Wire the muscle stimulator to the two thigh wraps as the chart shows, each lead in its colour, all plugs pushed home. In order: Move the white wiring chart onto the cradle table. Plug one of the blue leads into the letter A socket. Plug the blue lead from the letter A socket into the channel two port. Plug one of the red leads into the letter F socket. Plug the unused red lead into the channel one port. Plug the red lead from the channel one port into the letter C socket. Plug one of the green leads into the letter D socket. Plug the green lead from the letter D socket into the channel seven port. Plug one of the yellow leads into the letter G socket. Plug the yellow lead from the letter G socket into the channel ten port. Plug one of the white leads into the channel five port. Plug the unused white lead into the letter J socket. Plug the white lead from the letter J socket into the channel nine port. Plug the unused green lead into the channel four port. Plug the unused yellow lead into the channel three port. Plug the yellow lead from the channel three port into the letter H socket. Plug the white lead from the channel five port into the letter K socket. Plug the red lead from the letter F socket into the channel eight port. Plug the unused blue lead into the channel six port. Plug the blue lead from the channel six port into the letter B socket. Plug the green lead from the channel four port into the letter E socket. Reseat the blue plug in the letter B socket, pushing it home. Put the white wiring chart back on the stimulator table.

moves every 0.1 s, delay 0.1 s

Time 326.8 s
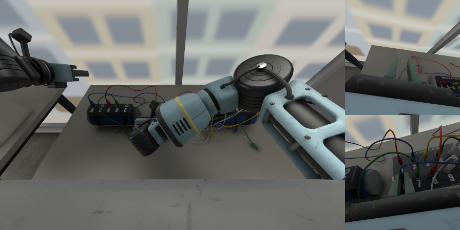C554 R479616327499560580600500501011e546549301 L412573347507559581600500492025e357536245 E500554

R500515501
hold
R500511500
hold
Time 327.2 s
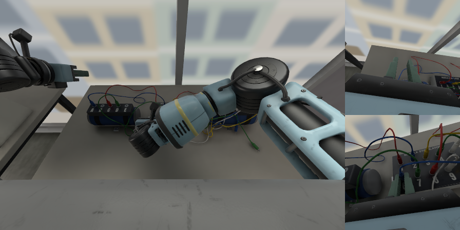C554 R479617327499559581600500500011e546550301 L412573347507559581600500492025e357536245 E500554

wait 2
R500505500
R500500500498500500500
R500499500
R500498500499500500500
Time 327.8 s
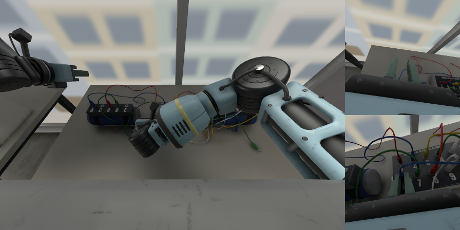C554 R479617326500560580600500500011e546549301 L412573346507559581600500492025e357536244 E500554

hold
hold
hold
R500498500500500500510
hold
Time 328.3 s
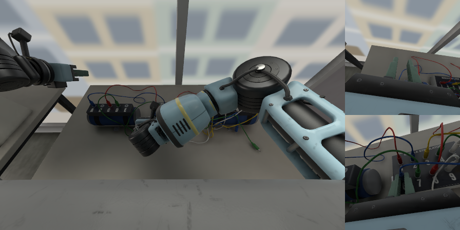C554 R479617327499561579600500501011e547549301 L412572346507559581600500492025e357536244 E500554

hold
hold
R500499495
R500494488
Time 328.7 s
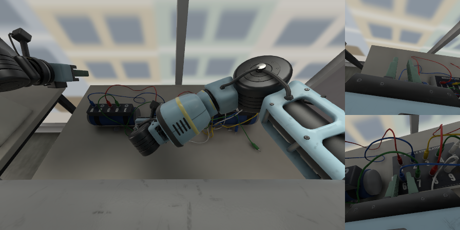C554 R479616327499561579600500501021e547549301 L412573346507559581600500492025e357536244 E500554

R503482481500500500503
R507466476
R512454480
R519447490e521464500
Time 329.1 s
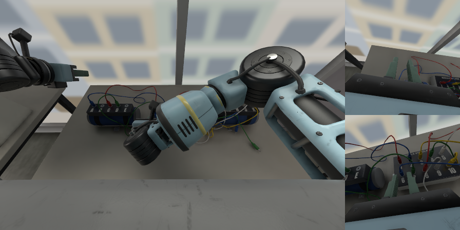C554 R481605318499561579600500501024e548545301 L412573347507559581600500492025e357536244 E500554

R527446501500499499500
R535451508
R544461513500499500500
R551473515
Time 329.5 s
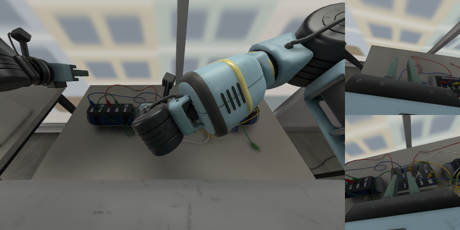C554 R494583319498561580600500502024e562529300 L412572346507559581600500492025e357536244 E500554

R556483517500499500500
R558491517
R559496517501499500500
R559498517501499500500e567503466
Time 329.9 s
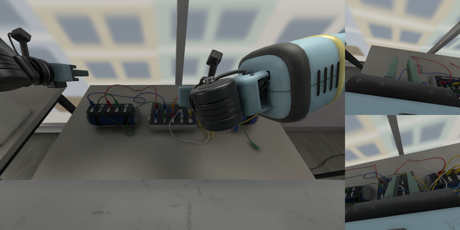C554 R515576326497560580600500504024e591525294 L412572346507559581600500492025e357536244 E500554

R560498518500499500500
R560498518500499500500
R559498517500499500500
R559498517500499500500
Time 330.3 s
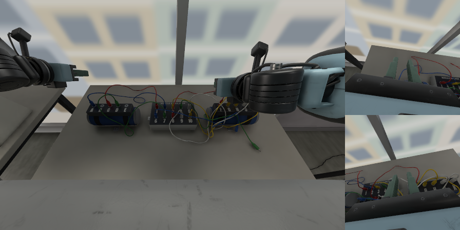C554 R545575334495560580600500506024e619528277 L412572346507559581600500492025e357536244 E500554

R559498518500499500500
R559498518500499500500e529513454
R556498516501499500500e522512459
R549498514501499500500e514509468
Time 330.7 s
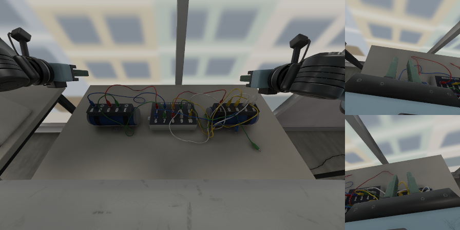C554 R571574342493559580600500508024e636535256 L412572346507559581600500492025e357536244 E500554

R538499511e509507478
R524499508
R513499504
hold
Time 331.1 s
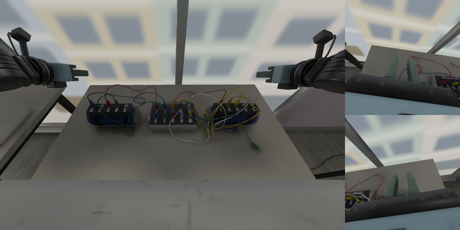C554 R585574346493559581600500509024e641538245 L412572346507559581600500492025e357536244 E500554

hold
hold
hold
L509501498499498500493
L520502496497495500500
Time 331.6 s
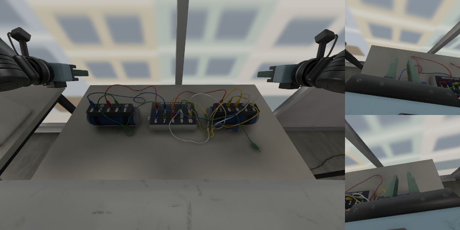C554 R586574346493559581600500509024e641538244 L412572346507559581600500492025e357536244 E500554

L536504493493490500500
L548505490490485500500
L554505488489481499500e545466559
L554506487488479498500
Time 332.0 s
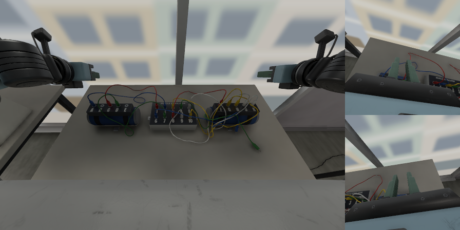C554 R586574346493559581600500509024e641538244 L423573344498565576600499503018e365529259 E500554

L554506486486477497500
L553507486485476495500
L553505486486476494500e564489538
L553506485487475493500e559494530
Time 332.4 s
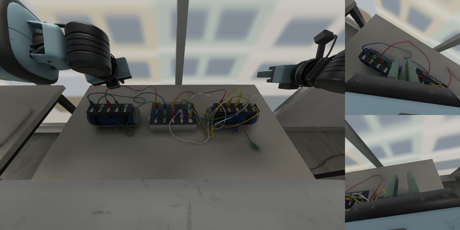C554 R586574346493559581600500509024e641538244 L447576338478578558594500535018e391518283 E500554

L554505485488475491500e556500524
L554505486488475490500e551505519
L555504486489475489500e547508515
L556505486491476488500e544511512
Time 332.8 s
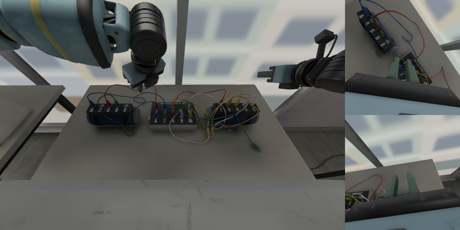C554 R586574346493559581600500509024e641538244 L473578331471591528570500571018e416518294 E500554

L557506487492476487500e541512509
L558508487493476487500e539512506
L558513488495478487500e537516505
L556520489496480487500e534519504
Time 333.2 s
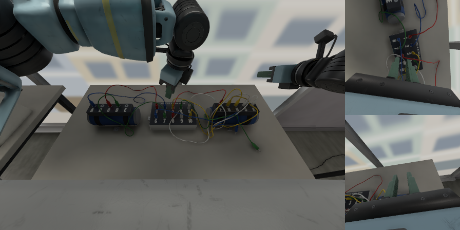C554 R586574346493559581600500509024e641538244 L499581326482598507539500592018e435523298 E500554

L545528492497483489500e524519502
L531532494499486491500
L518527497500491494500
R500501500 L509519499500496497500
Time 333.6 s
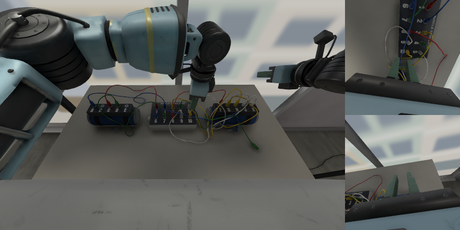C554 R586574347493559581600500509024e641538245 L519592322497600500513500599018e447532300 E500554

L504508500500498498500
hold
hold
hold
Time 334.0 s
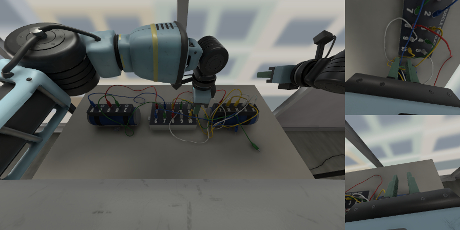C554 R586574347493559581600500509024e641538245 L521598321500600500509500600018e448535300 E500554

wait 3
L499500500
hold
L499500500
hold
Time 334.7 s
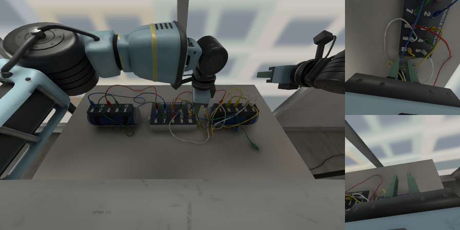C554 R586574347493559581600500509024e641538245 L521597321500600500509500600018e447535300 E500554

hold
L501505500
L503511500
L505519500
L507525500
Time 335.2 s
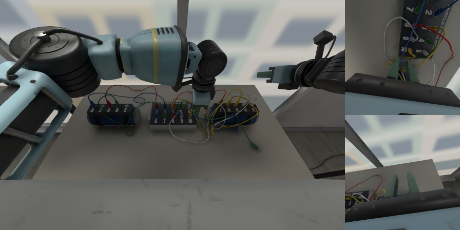C554 R586574347493559581600500509024e641538245 L522601321500600500509500600018e448536300 E500554

L506528500
L504527500
L502522500e505508500
L501517500e504504500
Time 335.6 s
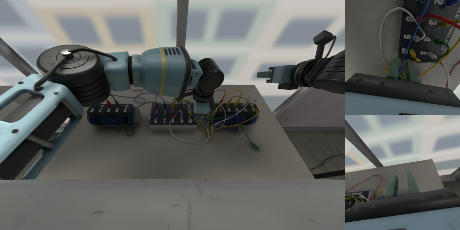C554 R586574347493559581600500509024e641538244 L524612321500600500509500600018e451543301 E500554

R500500500 L501511500e503505500
L500506500e500504500
Le501502500
hold
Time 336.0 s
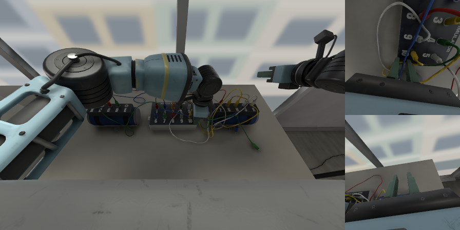C554 R586574347493559581600500509024e641538244 L524616321500600500509500600018e452545300 E500554

L500500500500500501482
hold
hold
hold
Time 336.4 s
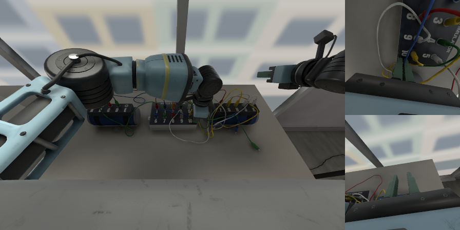C554 R586574347493559581600500509024e641538244 L524616321499600500509500600003e452545300 E500554

hold
hold
L497497498
L492494496
L486490493
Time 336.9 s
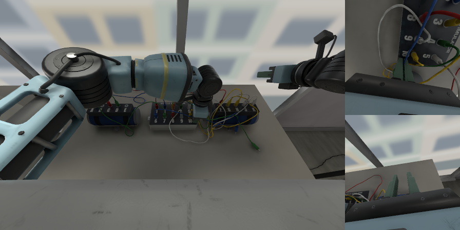C554 R586574347493559581600500509024e641538244 L523616321499600500509500600002e451545300 E500554

L480489490
L474491487
L470496484
L468498483
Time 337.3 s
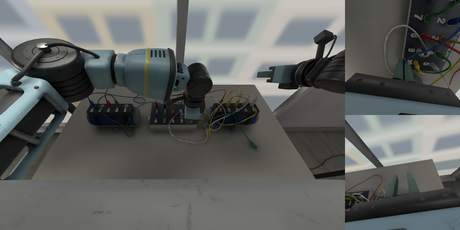C554 R586574347493559581600500509024e641538244 L514612316500600500509500600002e442541302 E500554

L468499484e470493499
L468500484e469490497
L469500483e469493496
L469500483
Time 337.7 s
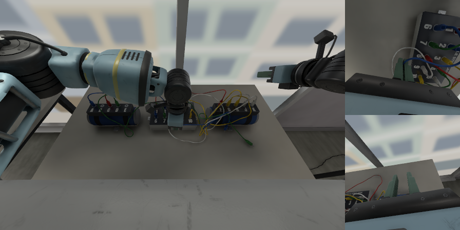C554 R586574347493559581600500509024e641538244 L500611308500600500509500600002e427538301 E500554

L468500483
L468500484
L469500484
L469501483
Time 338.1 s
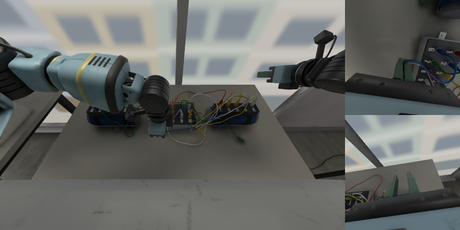C554 R586574347493559581600500509024e641538244 L486611301500600500509500600002e413537298 E500554

L469503484500500501500e471496489
L469506484
L470509485
L473515486
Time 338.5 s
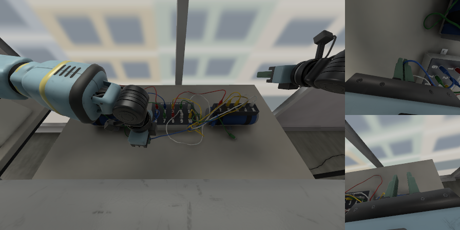C554 R586574347493559581600500509024e641538245 L472613294499600500509500600002e401536293 E500554

L477520488
L483527491
L490531494
L495530497e502516502
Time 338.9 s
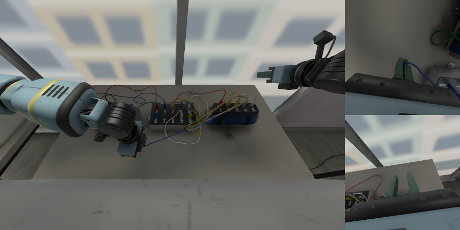C554 R586574347493559581600500509024e641538245 L464623289499600500509500600002e392542289 E500554

L498525499
L499517500
L500510500500500500523
L499506499
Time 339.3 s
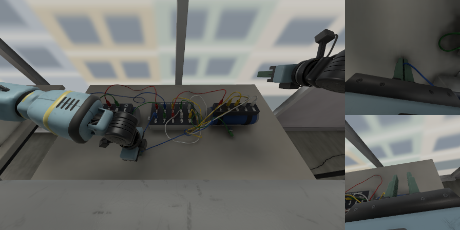C554 R586574346493559581600500509024e641538244 L463632289499600500509500600004e392547290 E500554

hold
hold
L499503496
L499495496
